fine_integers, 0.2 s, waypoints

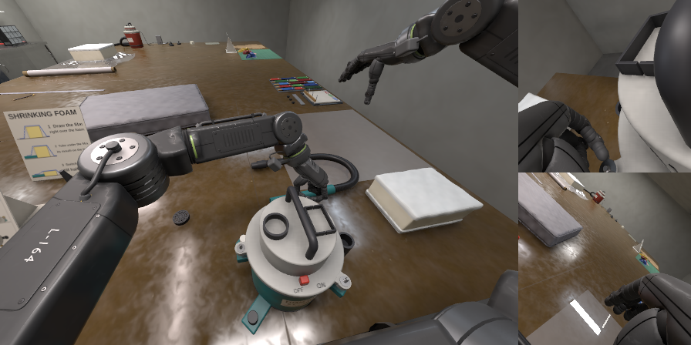R 547 -347 423, 25 6 -97, 94 20 26, 81, tips 13 -10 103, 18 89 104, 3 90 105, -11 90 102, -24 88 86. L 391 -201 202, -9 6 -99, 50 87 1, 6, tips 15 -25 91, 16 -50 92, 5 -38 54, -9 -35 49, -18 -34 44. Base. Head -11 43. Camera 135 -18 568, 72 -14 -68, -19 -98 0
54690,-34656,42258,18654,23022,3053,8060,1256,-1033,10330,1774,8902,10426,332,8952,10525,-1054,8995,10216,-2367,8787,8574,39139,-20054,20159,-7824,-29388,-616,593,1523,-2508,9130,1589,-4969,9166,541,-3752,5381,-870,-3527,4850,-1827,-3431,4379,0,0,0,-1928,7502

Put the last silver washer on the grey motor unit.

54698,-34662,42257,18652,23022,3042,8060,1253,-1026,10332,1776,8898,10428,330,8947,10526,-1056,8989,10218,-2367,8783,8577,39167,-20059,20137,-7826,-29387,-621,790,1423,-2308,9130,1605,-5064,9190,543,-3754,5373,-883,-3540,4831,-1804,-3431,4374,1,5,1,-1923,7502
